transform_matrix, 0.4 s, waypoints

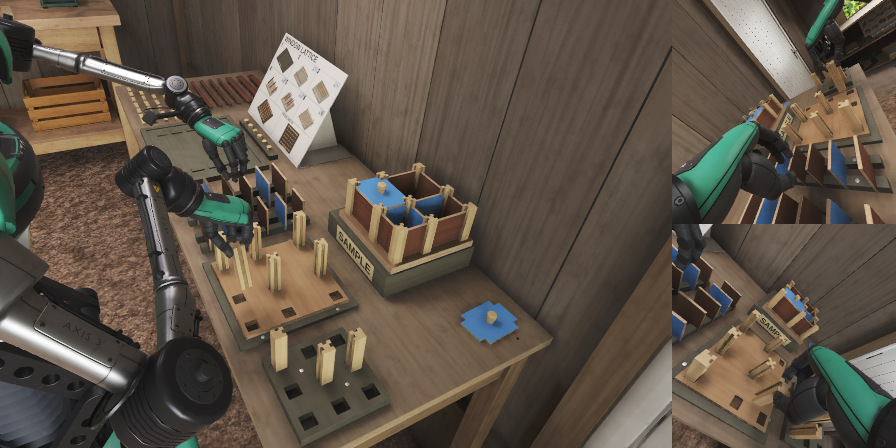R 365 -27 159, 10 -12 -99, 100 1 10, 4, tips 15 34 123, 16 61 125, 6 45 63, -10 42 56, -22 42 51. L 447 245 139, 16 -31 -94, -46 82 -35, 18, tips 15 -30 124, 24 -63 125, 6 -64 125, -10 -40 66, -21 -39 60. Base. Camera 190 -638 703, 42 67 -61, 87 -48 6
right matrix: 0.003 0.995 0.097 0.365 0.993 0.008 -0.115 -0.027 -0.116 0.097 -0.989 0.159; gripper: 0.004; thumb: 0.015 0.034 0.123; index: 0.016 0.061 0.125; middle: 0.006 0.045 0.063; ring: -0.010 0.042 0.056; little: -0.022 0.042 0.051
left matrix: -0.874 -0.458 0.162 0.447 -0.486 0.818 -0.308 0.245 0.008 -0.348 -0.938 0.139; gripper: 0.018; thumb: 0.015 -0.030 0.124; index: 0.024 -0.063 0.125; middle: 0.006 -0.064 0.125; ring: -0.010 -0.040 0.066; little: -0.021 -0.039 0.060
base: 0.000 0.000 0.000

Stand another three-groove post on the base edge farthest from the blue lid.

right matrix: 0.001 0.994 0.107 0.356 0.992 0.013 -0.124 -0.010 -0.125 0.107 -0.986 0.118; gripper: 0.000; thumb: 0.020 0.071 0.103; index: 0.023 0.024 0.104; ring: -0.011 0.042 0.057; little: -0.021 0.041 0.051
left matrix: -0.874 -0.458 0.162 0.447 -0.486 0.818 -0.308 0.244 0.008 -0.348 -0.938 0.139; gripper: 0.019; index: 0.024 -0.064 0.126; little: -0.022 -0.039 0.060
